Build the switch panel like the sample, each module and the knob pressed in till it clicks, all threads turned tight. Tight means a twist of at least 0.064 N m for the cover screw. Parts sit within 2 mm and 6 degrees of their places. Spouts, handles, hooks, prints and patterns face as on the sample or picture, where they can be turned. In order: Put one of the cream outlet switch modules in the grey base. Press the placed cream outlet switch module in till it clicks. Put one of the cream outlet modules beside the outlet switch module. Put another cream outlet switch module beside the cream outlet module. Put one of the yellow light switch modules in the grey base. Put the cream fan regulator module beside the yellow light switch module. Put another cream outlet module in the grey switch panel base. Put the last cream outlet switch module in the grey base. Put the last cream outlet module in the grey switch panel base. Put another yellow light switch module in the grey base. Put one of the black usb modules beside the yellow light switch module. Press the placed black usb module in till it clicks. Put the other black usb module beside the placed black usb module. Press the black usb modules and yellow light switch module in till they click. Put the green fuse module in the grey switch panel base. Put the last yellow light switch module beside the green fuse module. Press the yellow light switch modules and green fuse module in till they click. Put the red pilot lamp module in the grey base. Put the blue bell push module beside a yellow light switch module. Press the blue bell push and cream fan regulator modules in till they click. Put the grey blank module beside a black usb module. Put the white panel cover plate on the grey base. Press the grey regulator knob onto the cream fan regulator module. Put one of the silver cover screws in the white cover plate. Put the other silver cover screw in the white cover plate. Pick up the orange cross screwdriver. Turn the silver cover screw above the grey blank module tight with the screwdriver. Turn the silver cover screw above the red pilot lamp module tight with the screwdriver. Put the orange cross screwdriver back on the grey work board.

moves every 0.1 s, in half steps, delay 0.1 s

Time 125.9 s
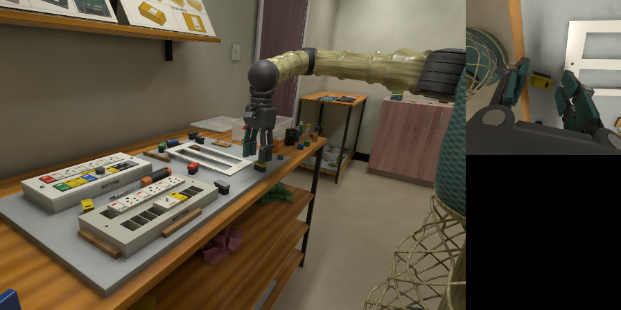C520 R523566449500600500434500576053e578499555

R504516501
R504520501
R502520501
R500514500
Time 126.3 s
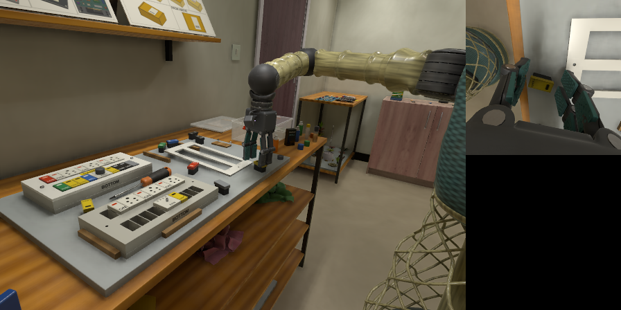C520 R523570449500600500434500576053e579500556

R501508498
hold
hold
R500498500500500500479
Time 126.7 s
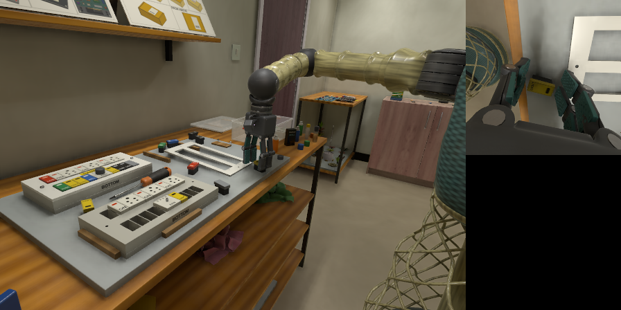C520 R523572449500600500434500576053e578500555

hold
hold
R501500498
hold
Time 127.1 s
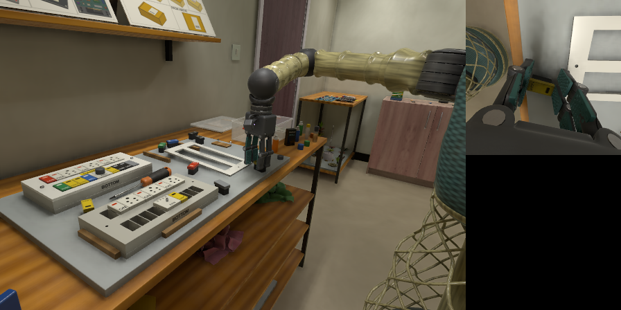C520 R523572449500600500434500576041e578500556

hold
R501488498
R499474497
R492460491
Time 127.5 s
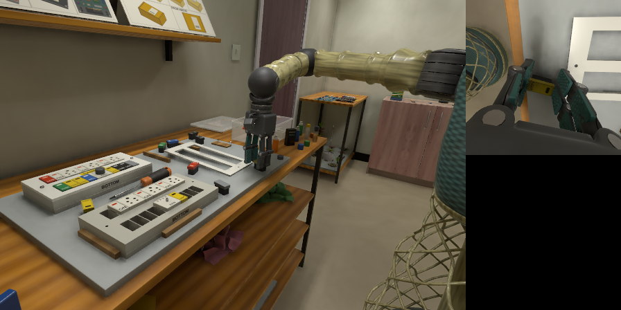C520 R523570449500600500434500576041e578500556

R486450480500496500500
R473446461500494500500
R461454442500494500500
R445472426500492500500e423482440
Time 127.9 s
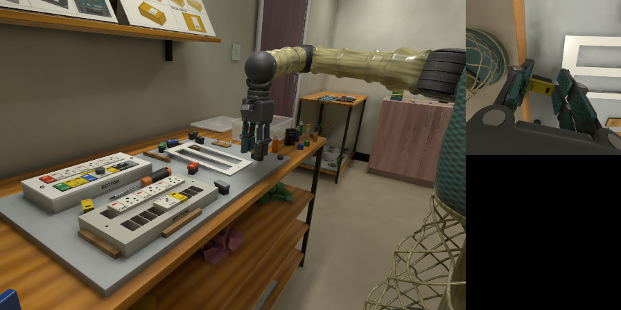C520 R518560443500600500432500574041e574497552

R436490415500492500500e413490426
R434500410500492500500
R434502408499492502500
R435500410499492502500
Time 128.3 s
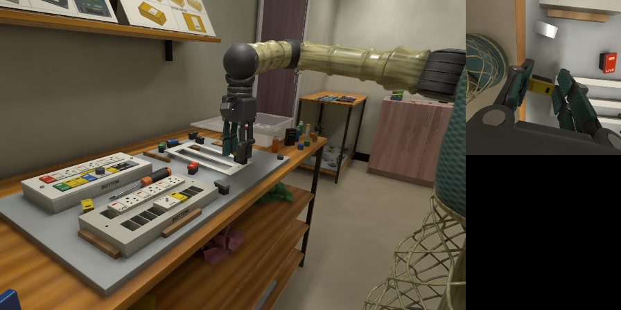C520 R505557425501600500428501569041e556493537

R435500410499492502500e432496415
R433500412499492502500e437498413
R433502412499492502500e441500412
R435500412499494502500
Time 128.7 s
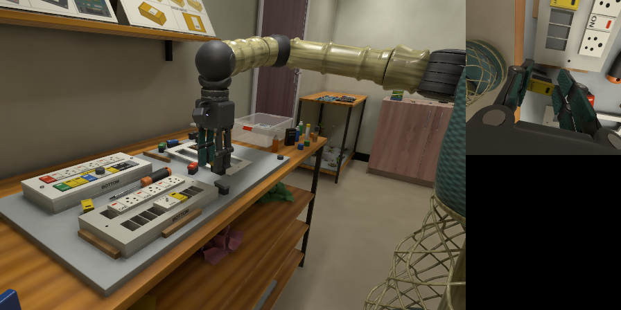C520 R490557405501600500424501565041e540492518

R435500410499492502500
R434502410499492502500
R433502412499492502500
R434500414499492502500e463510403
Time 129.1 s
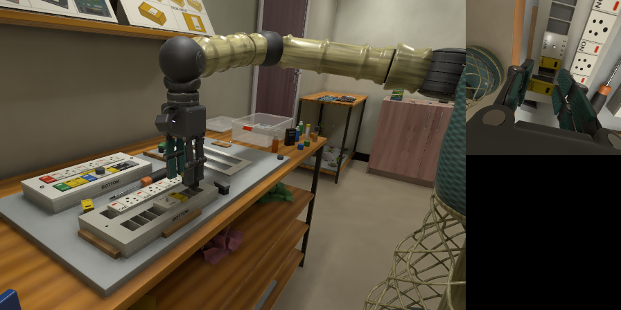C520 R476557385501600500420501560041e529491496

R437502417499492504500
R446508429501492504500
R459512446501494503500
R474514466499494502500
